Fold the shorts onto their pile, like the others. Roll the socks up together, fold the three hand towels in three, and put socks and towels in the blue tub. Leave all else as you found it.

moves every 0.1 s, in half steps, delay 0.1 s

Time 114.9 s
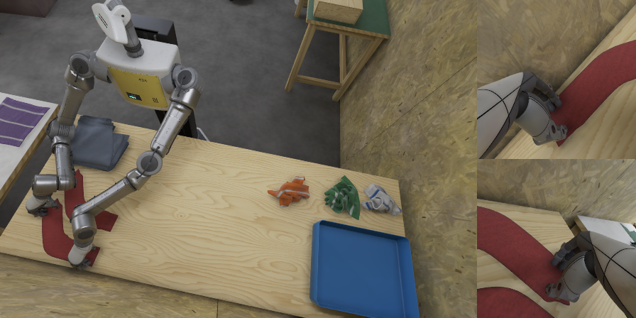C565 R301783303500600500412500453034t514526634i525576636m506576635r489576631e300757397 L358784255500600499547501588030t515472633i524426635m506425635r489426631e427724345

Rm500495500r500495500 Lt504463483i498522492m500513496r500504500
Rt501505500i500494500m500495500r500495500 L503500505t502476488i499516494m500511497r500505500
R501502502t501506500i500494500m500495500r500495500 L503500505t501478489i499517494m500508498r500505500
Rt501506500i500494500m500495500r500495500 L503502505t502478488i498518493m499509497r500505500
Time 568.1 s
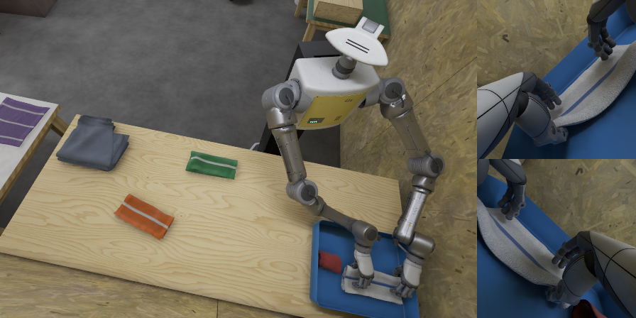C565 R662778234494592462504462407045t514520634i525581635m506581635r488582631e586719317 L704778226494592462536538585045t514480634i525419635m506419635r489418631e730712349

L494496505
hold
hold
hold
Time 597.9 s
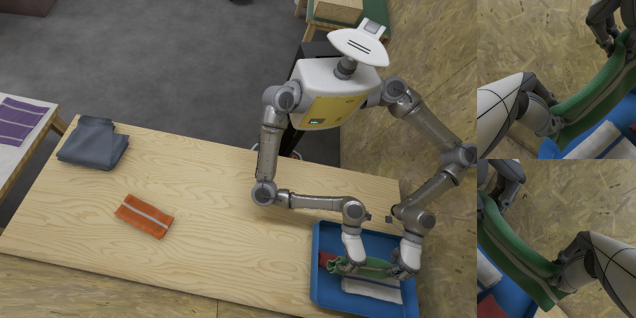C565 R626729246494590457510458410001t517539635i526555636m507558637r488551631e549728317 L669729241494590456531543585004t516464635i526446636m506443637r489447632e743685347

Rt507548473 Lt507451474
R508500498t507548473 L508500498t507451474
R519502493t507548473 L519502493t507451474
R534504488t507548473 L535504486t507451474
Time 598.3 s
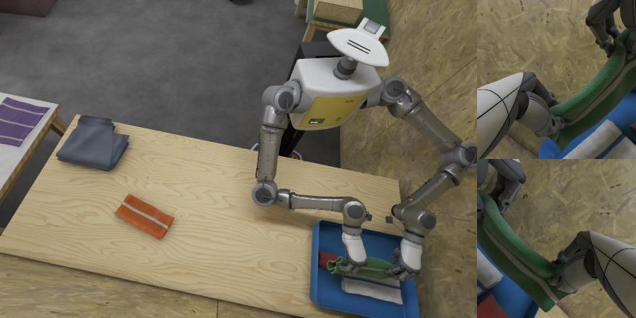C565 R627729245494590457510458410001t517539635i526555636m507558637r488551631e550728317 L670729240494590456532543585004t516464635i526446636m506443637r489447632e743685347

R547508482t507548473 L547506482t507451474
R553508482t507548473 L552508480t507451474
R551508482t507548473 L552508478t507451474
R549508481497500499500t507548473 L552506478t507451474
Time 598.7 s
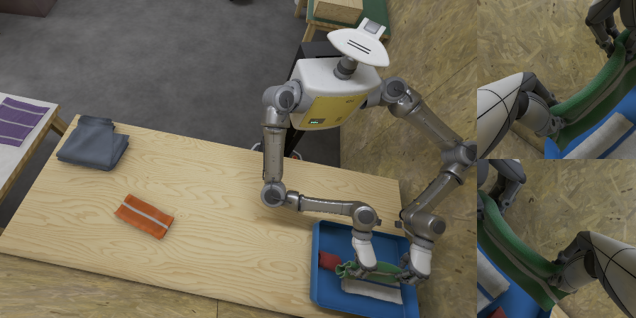C565 R638731241494590457510458410001t517539635i526555636m507558637r488551631e559727316 L681732236494590457531543585004t516464635i526446636m506443637r489447632e745685349

R549508481t507548473e547480491 L551506481t507451474
R551508481t507548473 L551508481t507451474
R551506481t507548473 L550508479t507451474
R542506485t507548473 L541506483499502498500t507451474
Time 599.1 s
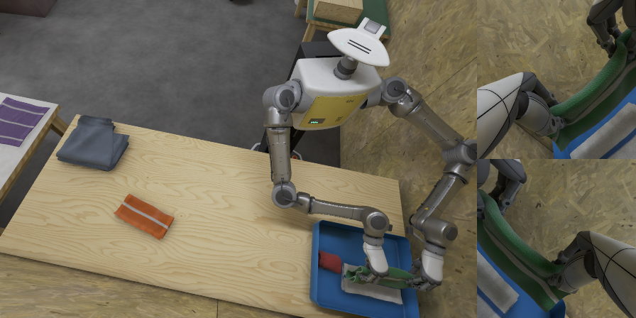C565 R649734236494590457509457410001t517539635i526555636m507558637r488551631e569723314 L692734231494590457532543585004t516464635i526446636m506443637r489447632e746684350

R529504491t507548473 L528502489t507451474
R514500496t507548473 L514500496t507451474
Rt507548473 L502498499500498500500t507451474
Rt507548473 Lt507451474
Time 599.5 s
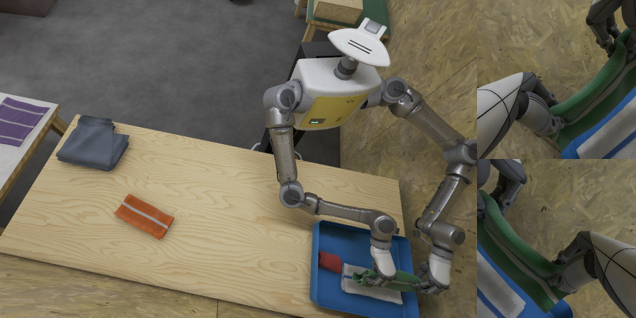C565 R655735234494590457509457410001t517539635i526555636m507558637r488551631e576721314 L698735229494590456533543584004t516464635i526446636m506443637r489447632e746684350

Rt507548473 Lt507451474
Rt507548473 L497496504t507451474
Rt507548473 Lt507451474
Rt507548473 Lt507451474
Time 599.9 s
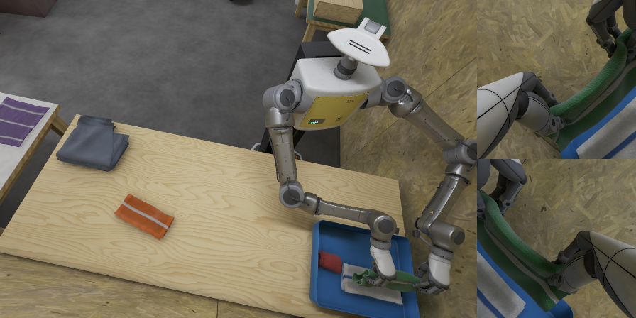C565 R655735234494590456509457410001t517539635i526555636m507558637r488551631e576721314 L697735229494590456532543584004t516464635i526446636m506443637r489447632e746684350

Rt507548473 Lt507451474
Rt507548473 Lt507451474
Rt507548473 Lt507451474
R498502496t507548473 L498502496t507451474
R499508489497500499500t507548473 L501508488498502501500t507451474
R504516480496502500500t507548473 L502516477496502500500t507451474
R505524473494502501500t507548473 L504522467494502501500t507451474
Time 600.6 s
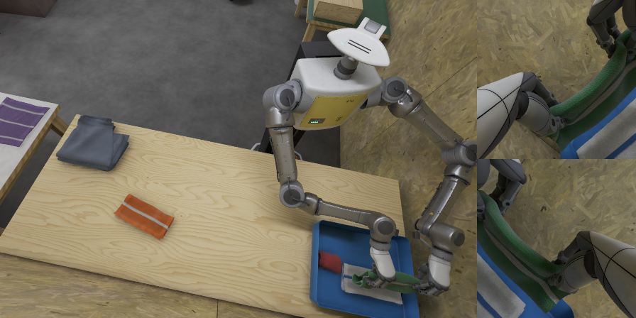C565 R655736232494589455509456411001t517539635i526555636m507558638r488551631e576721314 L698736227493589456533544584004t516464635i526446636m506443637r489447632e745685349

R507526468492502502500t507548473 L504528463494502501500t507451474
R505530469492502502500t507548473 L504530463491504500500t507451474
R504530471491502500500t507548473 L504530465491504500500t507451474
R502532472491502500500t507548473 L503534470491502500500t507451474
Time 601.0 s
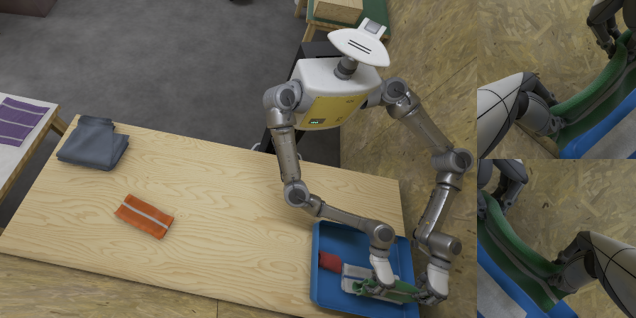C565 R657743225492587451507452413001t517539635i526556636m507558638r488551631e581720315 L699742218492587451535548580004t516464635i526446636m506443637r489447632e739693345

R501534473491502500500t507548473 L502534472492502502500t507451474
R500538476493500499500t507548473 L501540475494500501500t507451474
R501542478494500501500t507548473 L500540476494500501500t507451474
R499542478t507548473 L499542478t507451474
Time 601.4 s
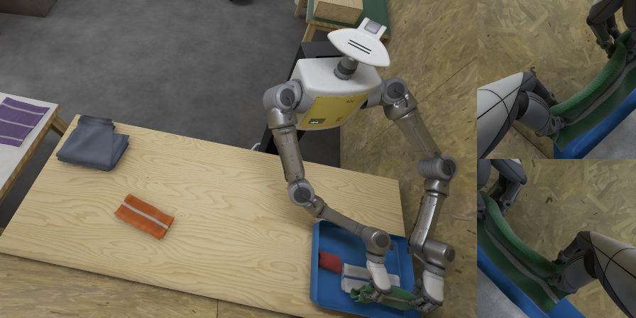C565 R657751219491584447506447415001t517540635i527556636m507558638r488551631e585720317 L700751211490584447535552578004t516464635i526446636m506443637r489447632e731702342

R499542483496500500500t507548473 L499542483496498500500t507451474
R498544486494498501500t507548473e532490507 L498542486493498499500t507451474
R498544496496498500500t507548473e527492505 L498544496t507451474
R496542506t507548473e520496506 L498544510500500500500t507451474
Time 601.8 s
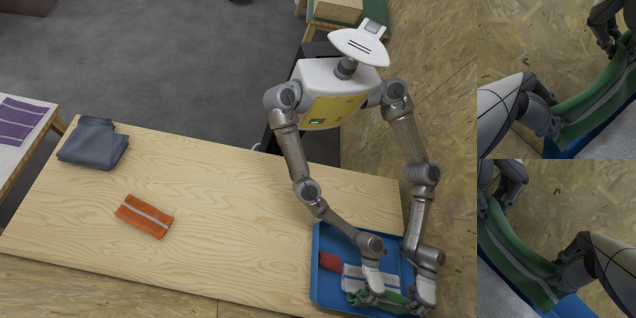C565 R658761215490582444507444417001t517540635i527556636m507558638r488551631e591719319 L700761207490582444535555576004t516464635i526446636m506442637r489447632e721711338

R499538522504500498500t507547473e509502505 L500538524504500498500t507451474
R501530535508500498500t507547473e497508504 L502532537508500498500t507451473
R503522543513500499500t507547473 L503524543510500498500t507451473
R502518546514500498500t507548473 L503516545512500497500t507451473
